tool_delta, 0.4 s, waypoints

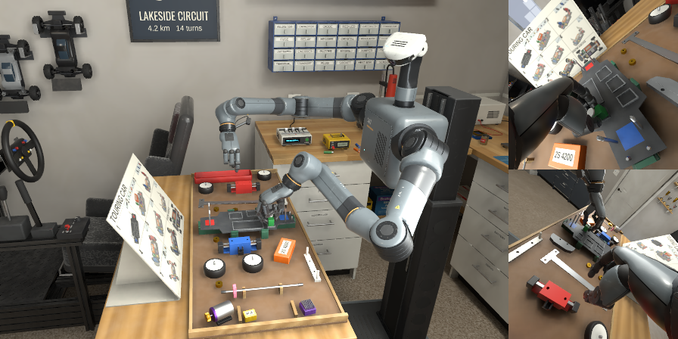R -76 601 1356, 0 100 0, 15 0 -99, 13, tips 16 26 123, 25 68 124, 6 43 75, -13 40 67. L 59 668 1087, 0 100 1, 99 0 15, 14, tips 16 -33 123, 25 -63 124, 6 -63 124, -14 -43 57. Base. Camera 737, 0 41 91, 100 -1 0

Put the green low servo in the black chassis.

R500500499501499500501t500500500i500499500m500500500r500500499 L500501501499499500505t500503500i500497500m500497500r500500500 B500500500
